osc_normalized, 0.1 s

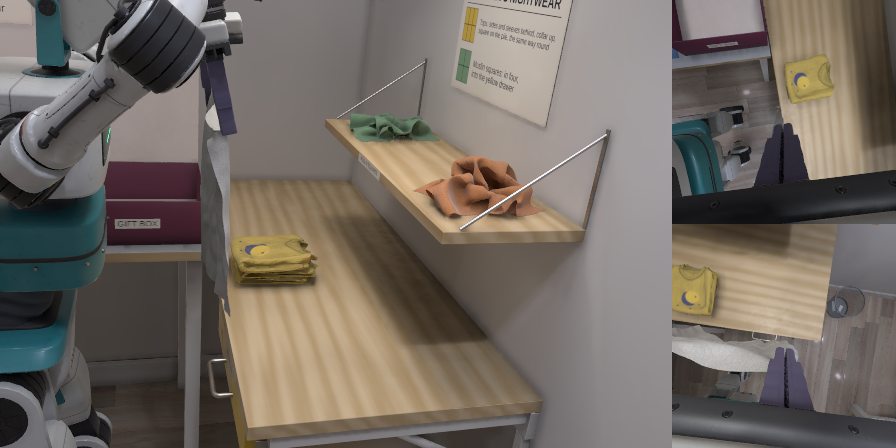R 339 -129 1253, 23 0 -97, 0 -100 0, 2. L 337 133 1240, 12 18 -98, 99 -2 12, 2. Base. Camera 218 -1171 1504, 27 89 -36, 96 -26 9

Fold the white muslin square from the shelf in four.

[-0.012, 0.006, 0.002, 0.000, 0.010, 0.000, 0.93, -0.008, 0.007, -0.006, 0.030, 0.004, 0.002, 0.93, 0.000, 0.000, 0.000]
